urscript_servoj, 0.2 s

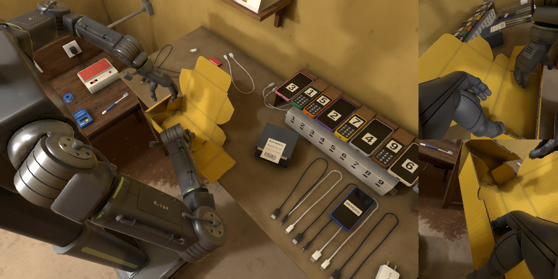R joints 28 41 -72 118 28 -61 28, 343 -61 872, -13 -8 -99, 69 71 -14, 81, tips 13 -7 103, 18 89 104, 4 86 106, -10 90 103, -23 88 86. L joints 63 53 -88 125 57 -52 40, 390 85 992, -22 -8 -97, -75 65 12, 48, tips 13 -9 105, 17 -70 105, 4 -69 105, -10 -70 102, -23 -72 92. Torso joints 849. Base. Camera 167 -533 1668, 29 46 -84, 77 -64 -9
servoj([0.4881, 0.7182, -1.2495, 2.0654, 0.4842, -1.0668, 0.4952]) # right
rq_move(0) # right
set_thumb([0.013, -0.007, 0.103]) # right
set_index([0.018, 0.089, 0.104]) # right
set_middle([0.004, 0.086, 0.106]) # right
set_ring([-0.010, 0.090, 0.103]) # right
set_little([-0.023, 0.088, 0.086]) # right
servoj([1.1042, 0.9323, -1.5363, 2.1771, 0.9907, -0.9086, 0.6996]) # left
rq_move(103) # left
set_thumb([0.013, -0.009, 0.105]) # left
set_index([0.017, -0.070, 0.105]) # left
set_middle([0.004, -0.069, 0.105]) # left
set_ring([-0.010, -0.070, 0.102]) # left
set_little([-0.023, -0.072, 0.092]) # left
set_torso([0.849])
set_base([0.000, 0.000, 0.0000])

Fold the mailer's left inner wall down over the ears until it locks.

servoj([0.5026, 0.6902, -1.2651, 2.0021, 0.5382, -1.0870, 0.4706]) # right
rq_move(1) # right
set_index([0.018, 0.089, 0.105]) # right
set_middle([0.005, 0.102, 0.104]) # right
set_ring([-0.010, 0.089, 0.103]) # right
servoj([1.0461, 1.1277, -1.5029, 2.1472, 1.2192, -0.6702, 0.5667]) # left
rq_move(101) # left
set_torso([0.848])
set_base([0.000, 0.000, 0.0001])
